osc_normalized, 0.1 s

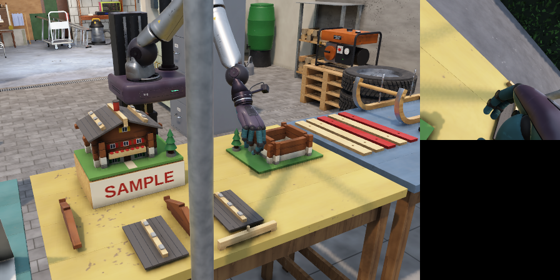R 579 167 123, -4 -11 -99, 100 1 -4, 36, tips 15 21 124, 24 73 126, 7 72 125, -10 40 66, -21 40 59. Base. Camera 1502 -489 616, -81 44 -38, 48 88 0

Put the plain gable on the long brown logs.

[0.049, -0.124, -0.012, 0.006, -0.010, -0.159, 0.24, 0.000, 0.000, 0.000, 0.000, 0.000, 0.000, 0.000, 0.000, 0.000, 0.000, 0.000, 0.000, 0.000, 0.000, 0.000, 0.000, 0.000, 0.000]
